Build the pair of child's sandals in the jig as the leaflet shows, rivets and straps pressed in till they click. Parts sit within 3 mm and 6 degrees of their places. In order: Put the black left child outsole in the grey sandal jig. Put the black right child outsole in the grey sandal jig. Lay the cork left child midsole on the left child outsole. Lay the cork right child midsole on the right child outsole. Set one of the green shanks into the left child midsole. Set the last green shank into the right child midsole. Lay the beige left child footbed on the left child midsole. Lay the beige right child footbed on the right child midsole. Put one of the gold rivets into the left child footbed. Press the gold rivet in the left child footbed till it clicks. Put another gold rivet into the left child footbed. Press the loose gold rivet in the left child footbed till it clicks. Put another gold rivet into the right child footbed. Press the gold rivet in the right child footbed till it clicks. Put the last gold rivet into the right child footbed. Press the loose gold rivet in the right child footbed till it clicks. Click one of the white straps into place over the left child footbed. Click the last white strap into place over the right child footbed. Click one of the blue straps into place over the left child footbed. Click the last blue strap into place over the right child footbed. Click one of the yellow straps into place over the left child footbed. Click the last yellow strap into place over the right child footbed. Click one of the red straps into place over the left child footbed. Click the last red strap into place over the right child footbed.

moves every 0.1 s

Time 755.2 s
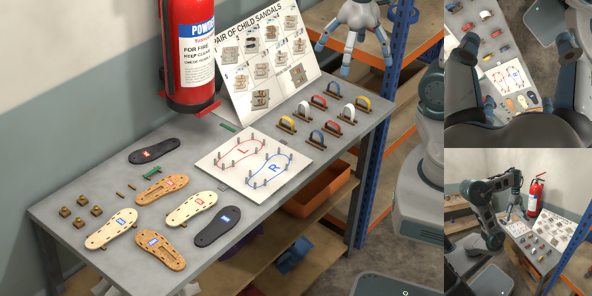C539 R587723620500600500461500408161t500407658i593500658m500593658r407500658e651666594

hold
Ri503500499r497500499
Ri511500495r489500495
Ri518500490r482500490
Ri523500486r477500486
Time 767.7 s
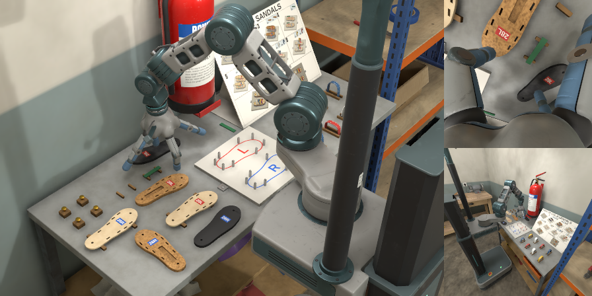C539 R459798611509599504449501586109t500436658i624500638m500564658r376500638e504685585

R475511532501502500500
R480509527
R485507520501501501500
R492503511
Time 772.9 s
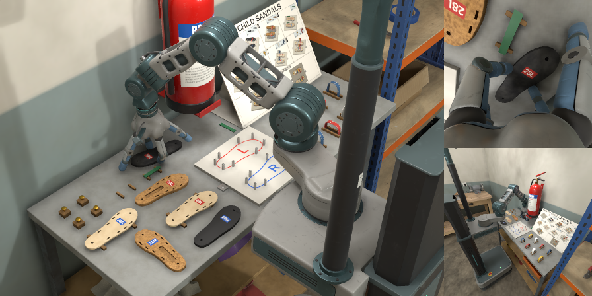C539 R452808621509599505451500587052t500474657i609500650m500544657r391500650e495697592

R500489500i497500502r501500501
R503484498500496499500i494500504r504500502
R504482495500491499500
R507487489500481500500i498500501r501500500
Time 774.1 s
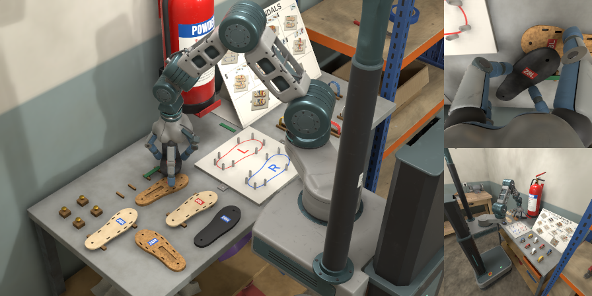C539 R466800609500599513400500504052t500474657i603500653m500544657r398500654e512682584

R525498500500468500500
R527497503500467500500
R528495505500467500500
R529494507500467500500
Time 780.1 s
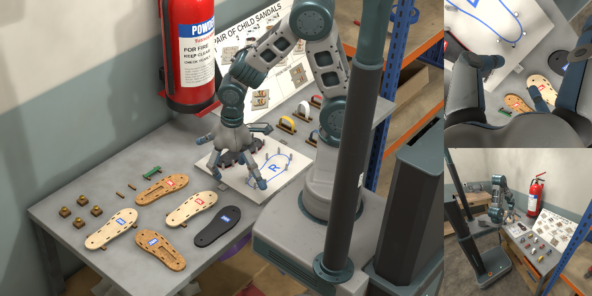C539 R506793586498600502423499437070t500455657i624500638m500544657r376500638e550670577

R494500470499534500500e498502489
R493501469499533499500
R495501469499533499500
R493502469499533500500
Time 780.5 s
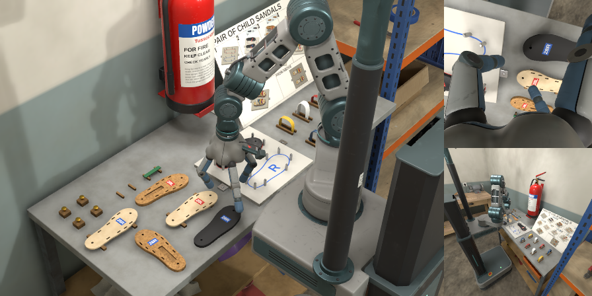C539 R503793573499600502402500482070t500455657i624500638m500544657r376500638e548671572

R494502469499533500500
R495503469498534500500
R494504470498534500500
R494504470499533500500
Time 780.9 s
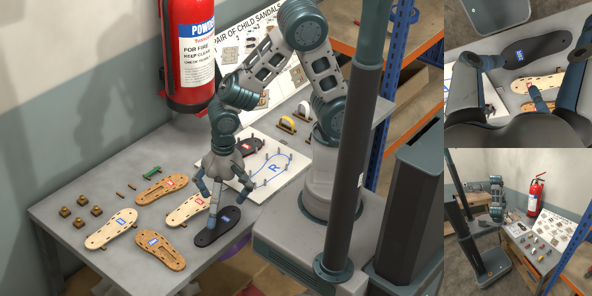C539 R500794561500600501403500525070t500455657i624500638m500544657r376500638e543672567

R494504470499532500500
R495505473499529500500
R497510483499519500500
R499514492499509500500
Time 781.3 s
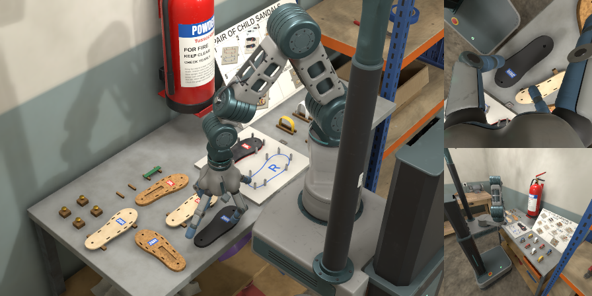C539 R498798550500600500422500562070t500455657i624500638m500544657r376500638e538674563

R499509497
R499503500
hold
hold
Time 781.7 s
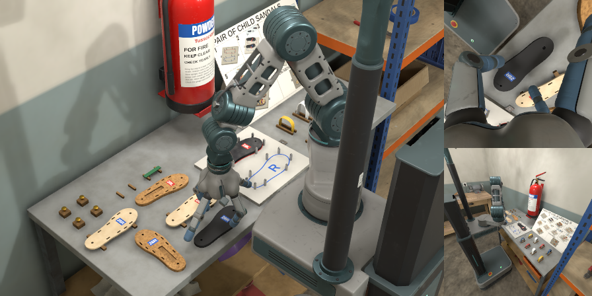C539 R498800550500600500422500563070t500455657i624500638m500544657r376500638e536675562

R501508501
R501515501500501500500
R500516501
R500513500
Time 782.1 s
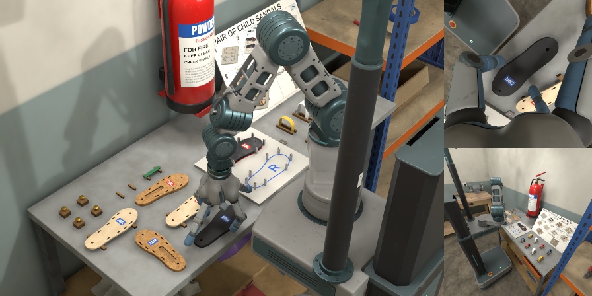C539 R498805550500600500423500564070t500455657i624500638m500544657r376500638e533677561

R501511500
R500509500
R500506500
hold
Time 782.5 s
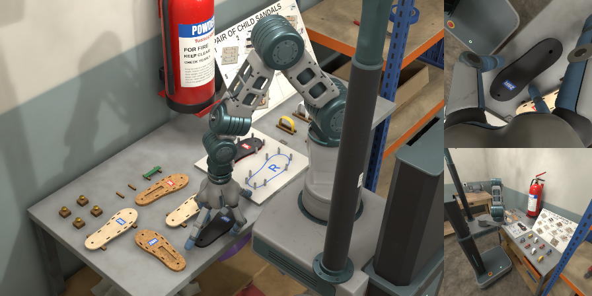C539 R498808550500600500423500564070t500455657i624500638m500544657r376500638e530679560

hold
Rt500505500m500496500
hold
Rt500505500
Rt500505500m500496500
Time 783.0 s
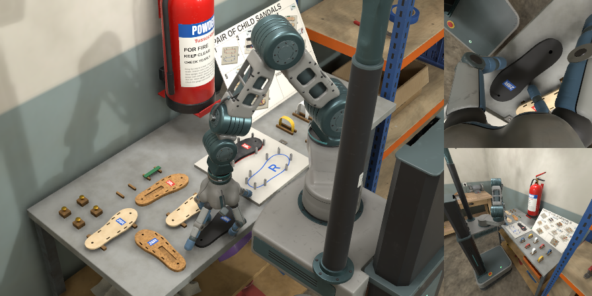C539 R498808550500600500423500564063t500459657i624500638m500541657r376500638e530679560

Rt500505500m500496500
Rt500505500m500496500
Rt500505500m500496500
Rt500505500m500496500
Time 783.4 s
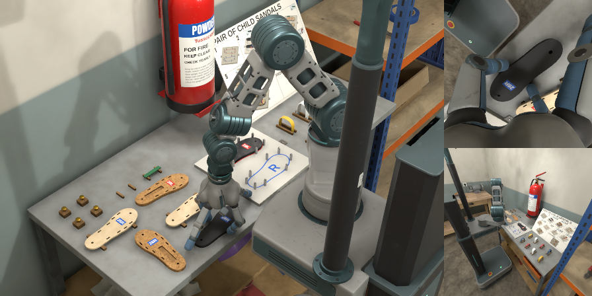C539 R498808550500600500423500564054t500465657i624500638m500538657r376500638e530679560

Rt500505500m500496500
Rt500501500m500498500
Rt500503498i498500502m500493498r502500502
Rt500504498i494500505m500491497r506500505
Rt500506498i493500506r507500506
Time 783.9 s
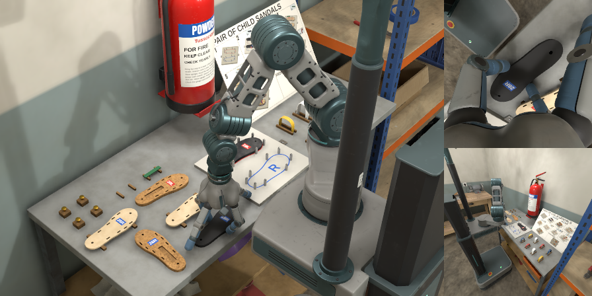C539 R498808550500600500423500564050t500467657i621500641m500536657r379500641e530679560

R501500500i493500506r507500506
R500499500i493500505r507500505
R500498500i493500505r507500505
R500497500i494500504r506500504
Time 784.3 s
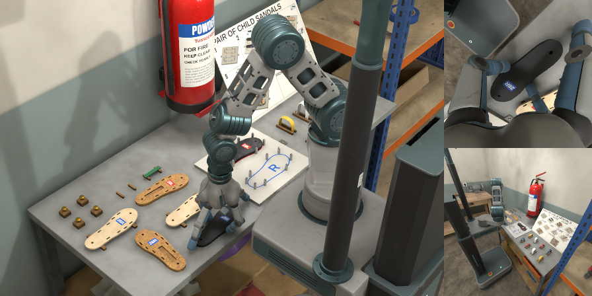C539 R498808550500600500423500564050t500468657i613500647m500536657r387500647e530679560

R500493500i493500505r507500505
R501488502i493500504m500492498r507500504
R506482510
R513479519
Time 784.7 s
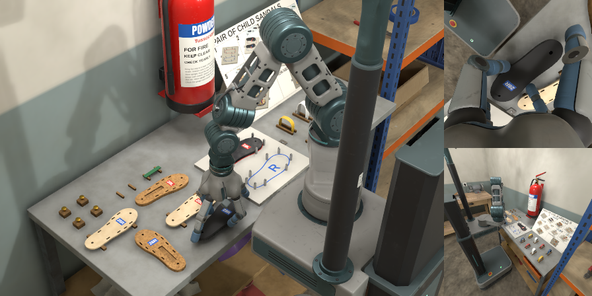C539 R499803551500600500423500564050t500468657i606500652m500536657r394500652e534676562

R522479531t500504499i496500502r504500502
R528481541
R532484545e545492516
R532487546501501500500e547497509
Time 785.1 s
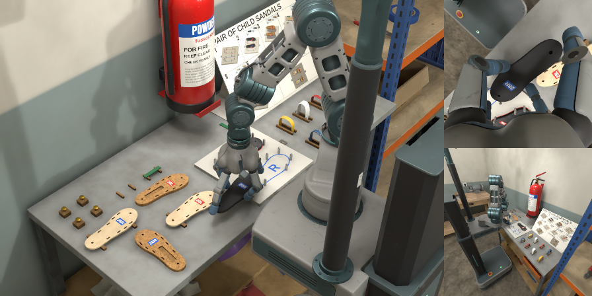C539 R510795567500600499423500564050t500467657i602500653m500536657r398500653e552670570

R533489545e541498506
R532491546e534498506
R532494547e528499506
R532496547e523500507
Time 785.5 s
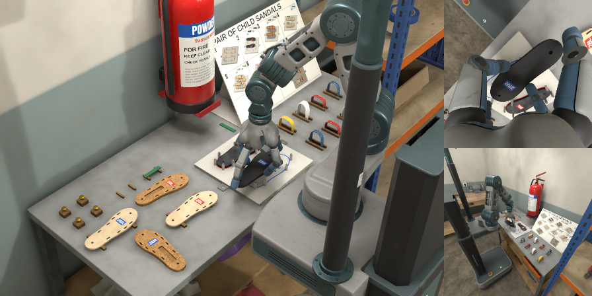C539 R527791589500600500423500564050t500467657i602500653m500536657r398500653e567670572

R530500543
R525506538501501499500
R515513523
R506518509
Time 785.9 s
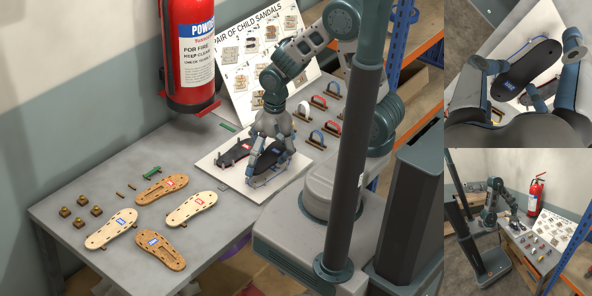C539 R536795602500600500424500565050t500467657i602500653m500536657r398500653e571671577

R501513501
hold
hold
hold
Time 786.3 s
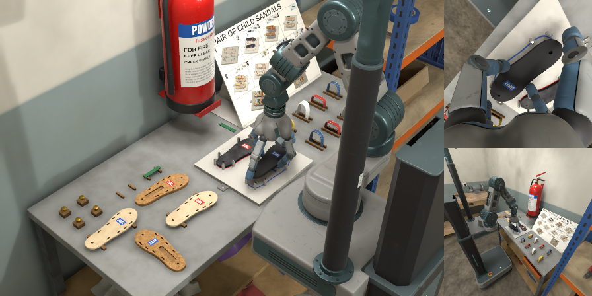C539 R536797603500600500424500565050t500467657i602500653m500536657r398500653e568672579

R501504500499500501500
R502509500499499502500
R501511500
R500512500
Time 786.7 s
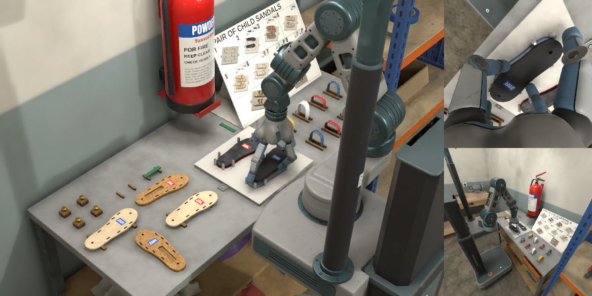C539 R536801603499600500423499564050t500467657i602500653m500536657r398500653e567673581

R499512500
R500512500t500504499m500494499
R500507500t500501500m500498500
Rt500499500m500501500
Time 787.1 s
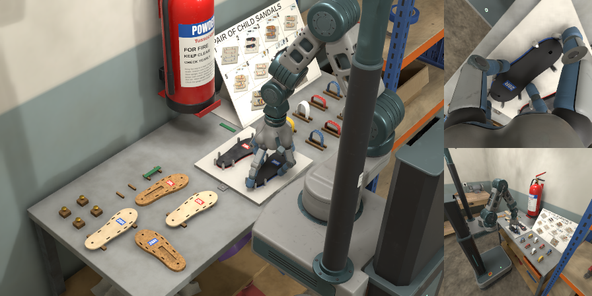C539 R536805603499600500423499564051t500467658i602500653m500536658r398500653e564676583

Rt500497500m500503500
Rt500495500m500505500
Rt500492500i511500494m500506500r489500494
Ri514500491m500504500r484500490
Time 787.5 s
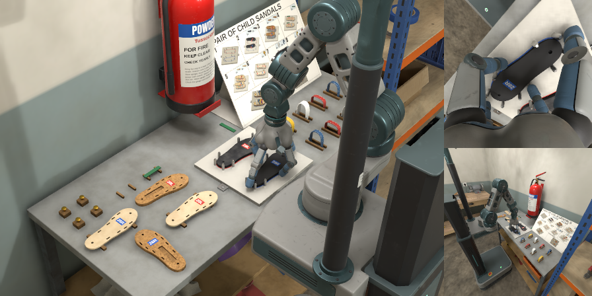C539 R536805603499600500423499564060t500462658i604500653m500541658r396500653e564676583

Ri514500490r485500490
Ri511500492r488500490
Ri509500493r494500495
Ri507500495r495500495
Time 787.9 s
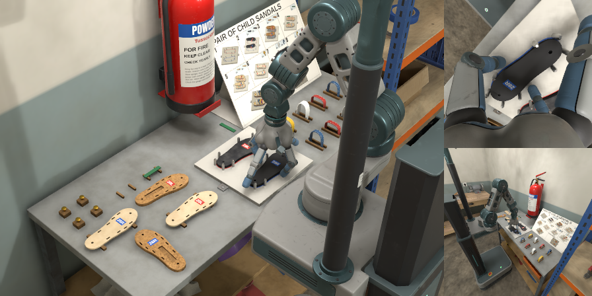C539 R536805603499600500423499564066t500458658i620500642m500543658r379500641e564676583

Rr497500497
Ri502500498
hold
Rr499500499
R500499500t500498500m500502500
R499491499
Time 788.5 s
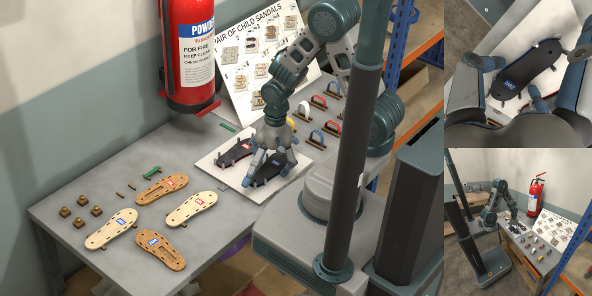C539 R536805603499600500423499564067t500457658i624500638m500543658r376500638e564676583

R496482499
R486481497500501500500
R474485495499502500500
R460488491499503500500
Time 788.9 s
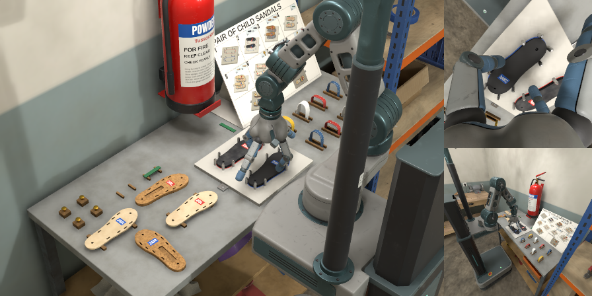C539 R530798601499600499424499565070t500456658i624500638m500544658r376500638e565673580

R451490489500504500500
R447492488500505499500
R446493488500505499500
R445495488500504500500e468511499
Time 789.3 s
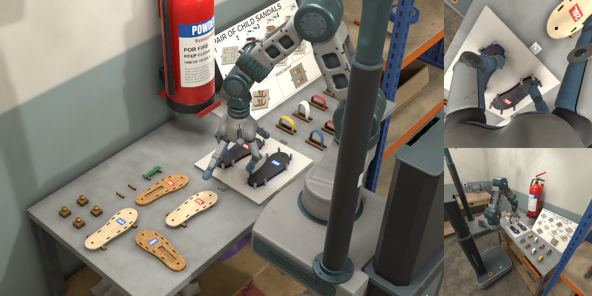C539 R511794597500600499429500570070t500456658i624500638m500544658r376500638e553674580

R445497488500504501500e466512500
R447499488500504501500e462512501
R445501488500504500500e462513499
R445503487500505500500
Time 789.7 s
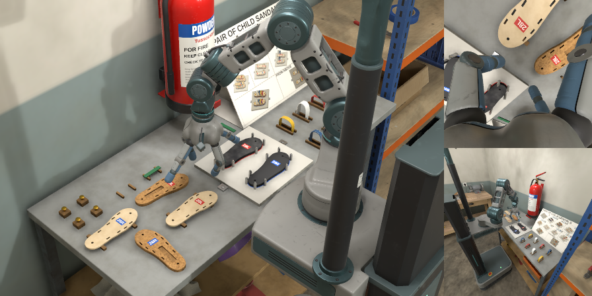C539 R485793592500600499434501575070t500456658i624500638m500544658r376500638e537679580

R447505488500505500500
R448507489500504501500
R453508489501503501500
R469511492501502501500
